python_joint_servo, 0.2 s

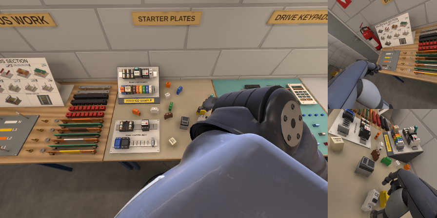R joints -51 22 47 113 78 -61 -57, 202 -475 93, 0 1 -100, 95 32 0, 46, tips 15 5 124, 15 88 126, 7 44 74, -10 40 66, -21 39 60. L joints 43 60 -10 118 62 -101 30, 494 358 431, 0 0 -100, -100 0 0, 96, tips 15 12 123, 21 -106 124, 4 -106 125, -13 -107 122, -28 -104 102. Torso joints 911. Base. Head -44 57. Camera 100 -49 728, 39 -37 -84, -69 -72 0
right.servo_j([-0.886, 0.385, 0.826, 1.969, 1.363, -1.072, -0.994])
right.gripper.move(0.046)
right.move_thumb(0.015, 0.005, 0.124)
right.move_index(0.015, 0.088, 0.126)
right.move_middle(0.007, 0.044, 0.074)
right.move_ring(-0.010, 0.040, 0.066)
right.move_little(-0.021, 0.039, 0.060)
left.servo_j([0.753, 1.048, -0.183, 2.055, 1.081, -1.758, 0.516])
left.gripper.move(0.096)
left.move_thumb(0.015, 0.012, 0.123)
left.move_index(0.021, -0.106, 0.124)
left.move_middle(0.004, -0.106, 0.125)
left.move_ring(-0.013, -0.107, 0.122)
left.move_little(-0.028, -0.104, 0.102)
torso.move(0.911)
base.move(0.000, 0.000, 0.000)
head.move(-0.768, 1.003)

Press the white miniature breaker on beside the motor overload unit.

right.servo_j([-0.882, 0.381, 0.827, 1.968, 1.351, -1.073, -0.991])
right.move_middle(0.007, 0.044, 0.073)
left.servo_j([0.751, 1.049, -0.183, 2.056, 1.081, -1.757, 0.517])
